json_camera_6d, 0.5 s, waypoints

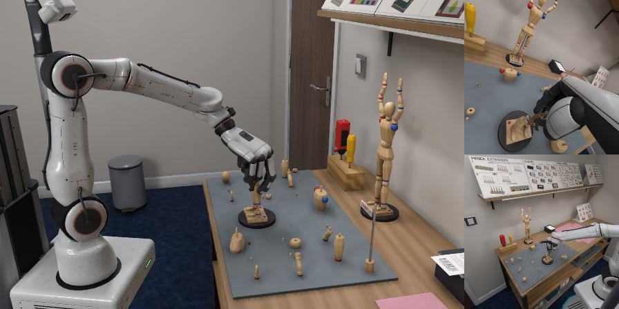R 76 96 1332, 8 94 34, 88 9 -46, 9, tips 21 50 176, 34 80 178, 9 81 178, -15 61 79, -31 59 72. Camera 697, -3 -94 -35
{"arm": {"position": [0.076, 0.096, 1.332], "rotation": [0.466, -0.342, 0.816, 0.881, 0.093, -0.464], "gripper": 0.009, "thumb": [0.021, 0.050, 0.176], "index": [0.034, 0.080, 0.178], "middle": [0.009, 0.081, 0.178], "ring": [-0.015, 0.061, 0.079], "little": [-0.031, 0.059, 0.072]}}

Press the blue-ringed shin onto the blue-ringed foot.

{"arm": {"position": [0.076, 0.099, 1.333], "rotation": [0.466, -0.333, 0.820, 0.882, 0.100, -0.461], "gripper": 0.000, "thumb": [0.023, 0.078, 0.166], "index": [0.031, 0.066, 0.172], "middle": [0.008, 0.067, 0.171], "ring": [-0.015, 0.062, 0.079], "little": [-0.030, 0.059, 0.072]}}
